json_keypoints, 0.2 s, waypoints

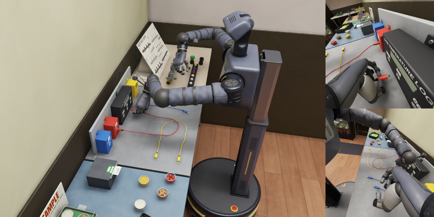R 339 -158 1049, -38 15 -91, 37 93 0, 14, tips 17 26 107, 17 68 107, 6 44 74, -10 40 66, -21 39 60. L 602 94 895, 41 -4 -91, 4 -100 6, 1, tips 18 -34 106, 21 -57 107, 6 -45 63, -10 -42 56, -22 -41 51. Base. Camera 144 1410 1985, 17 -77 -61, -98 -21 0
{"right": {"points": [384.7, -176.0, 1158.7, 332.5, -174.0, 1049.3, 345.0, -142.2, 1049.2], "thumb": [16.7, 26.4, 106.6], "index": [17.2, 67.6, 107.5], "middle": [6.1, 43.6, 74.0], "ring": [-9.7, 40.1, 66.3], "little": [-21.5, 39.1, 59.8]}, "left": {"points": [552.6, 98.5, 1004.1, 601.9, 83.1, 895.2, 601.1, 104.5, 893.9], "thumb": [17.8, -34.4, 105.7], "index": [20.9, -56.9, 107.2], "middle": [6.5, -44.8, 63.2], "ring": [-10.1, -42.1, 56.1], "little": [-21.7, -41.4, 50.7]}, "base": [0.0, 0.0, 0.000]}

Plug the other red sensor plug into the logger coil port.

{"right": {"points": [384.6, -176.2, 1158.7, 332.3, -174.2, 1049.3, 344.9, -142.3, 1049.3], "thumb": [16.6, 26.9, 106.0], "index": [16.8, 67.6, 107.5], "middle": [6.0, 43.7, 74.1], "ring": [-9.7, 40.1, 66.4], "little": [-20.4, 39.1, 59.8]}, "left": {"points": [543.2, 66.3, 1012.4, 592.4, 47.3, 904.1, 591.9, 67.6, 902.3], "thumb": [19.1, -43.1, 101.5], "index": [20.9, -46.8, 101.3], "middle": [6.5, -44.7, 63.2], "ring": [-10.1, -42.6, 55.7], "little": [-21.3, -41.3, 50.6]}}
